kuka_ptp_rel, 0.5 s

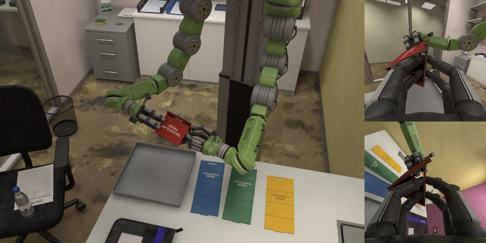R joints 15 19 8 71 135 -132 -6, 543 -74 349, 2 100 -9, 48 7 88, 0, tips 18 -7 146, 18 6 146, -18 5 146, -18 -8 146. L joints 11 0 47 32 139 -130 37, 505 31 321, -3 -100 9, -100 3 2, 0, tips 18 8 146, 18 -5 146, -18 -7 146, -18 6 145. Torso joints 834. Base. Camera 1363 602 1250, -63 -44 -64, -55 83 -2

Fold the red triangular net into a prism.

R: PTP_REL {A1 0.04, A2 -0.63, A3 0.37, A4 0.98, A5 0.39, A6 -0.35, A7 -0.48}
L: PTP_REL {A1 -0.09, A2 1.16, A3 -0.94, A4 -1.06, A5 -0.11, A6 0.26, A7 0.53}
